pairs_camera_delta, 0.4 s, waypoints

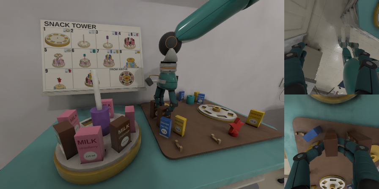R 90 60 381, 0 95 31, -38 -28 88, 25, tips 0 -22 145, 12 20 146, -12 20 146. L -384 -23 -124, 0 95 31, 82 -18 54, 126, tips 0 75 145, 12 -74 147, -12 -74 147. Base. Head -35 18. Camera 262, 0 -95 -31

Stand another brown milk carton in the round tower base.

R: position x=-23 y=-30 z=-8 rotation rx=-0.1 ry=-1.9 rz=-0.7 grip=-15 thumb thumb_x=+0 thumb_y=+15 thumb_z=-5 index index_x=+0 index_y=-12 index_z=-3 middle middle_x=+0 middle_y=-11 middle_z=-4 | L: position x=+0 y=+0 z=+0 | base forward=+0 left=+0 turn_left=+0.0 | head pan=+0.1 tilt=+0.0
